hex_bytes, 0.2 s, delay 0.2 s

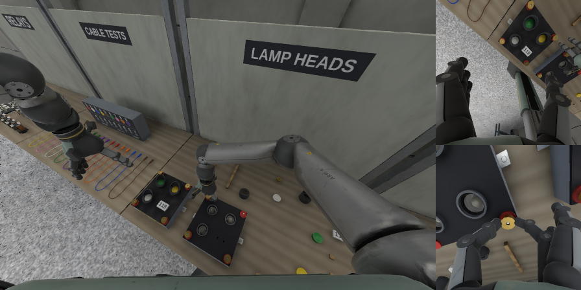R -47 718 323, 0 100 0, -73 1 69, 20, tips 0 -20 145, 23 78 145, 0 17 146, -23 78 145. L -383 411 285, 0 100 -1, 98 0 18, 126, tips 0 76 145, 23 -74 147, 0 -74 147, -23 -74 147. Base. Camera 801, 0 73 69, 100 0 0

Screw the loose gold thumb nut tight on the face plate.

8077FD8017F87F9B93FA78008008008008008008008008008008008008017FB802800800800000800800800800800800800800800800800800800802803
